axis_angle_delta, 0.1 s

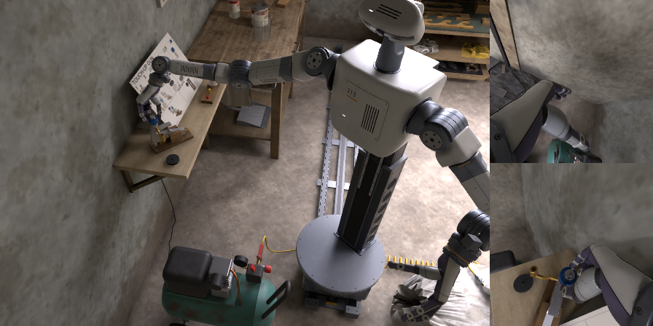R 519 -714 170, 6 27 -96, 97 -23 0, 23, tips 16 20 124, 15 72 125, 6 44 74, -10 40 66, -22 39 60. L 493 410 352, 61 -64 -47, -45 -76 46, 96, tips 15 12 123, 21 -106 124, 4 -106 125, -13 -107 122, -28 -104 102. Base. Camera 984 483 1215, -42 -53 -74, -76 65 -3

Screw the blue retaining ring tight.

right position: -0.1 0.0 0.0; rotation: 0.00 0.00 -1.00 2.0; gripper: 0.7; thumb: 0.0 1.0 -0.2; index: 0.1 -0.6 -0.1; middle: 0.0 0.0 -0.3; ring: 0.0 0.0 -0.3; little: 0.1 0.0 -0.2
left position: 0.0 0.0 0.0
base: 0.0 0.0 0.0
